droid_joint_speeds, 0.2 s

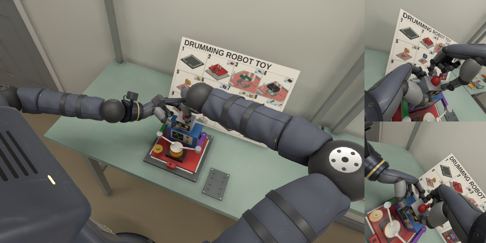R joints 119 33 -116 111 77 -49 59, 533 -53 969, 0 -1 -100, 89 46 0, 21, tips 14 22 124, 15 72 126, 6 43 74, -10 40 66, -22 39 60. L joints 69 43 -87 114 20 -27 131, 532 -35 932, 1 -91 -42, -100 -2 0, 38, tips 15 -21 125, 23 -75 126, 6 -75 125, -10 -43 56, -22 -41 51. Torso joints 616. Base. Camera 65 -207 1591, 56 20 -80, 40 -92 5

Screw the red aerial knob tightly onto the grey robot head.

[-0.23, 0.22, 0.15, -0.31, 1.09, 0.47, -2.33, 0.78, 0.000, 0.000, 0.000, 0.000, 0.000, 0.000, 0.000, 0.000, 0.000, 0.000, 0.000, 0.000, 0.000, 0.000, 0.000, -0.02, 0.00, 0.00, -0.01, -0.02, 0.00, 0.00, 0.76, 0.000, 0.000, 0.000, 0.000, 0.000, 0.000, 0.000, 0.000, 0.000, 0.000, 0.000, 0.000, 0.000, 0.000, 0.000, 0.006, 0.000, 0.000, 0.00]
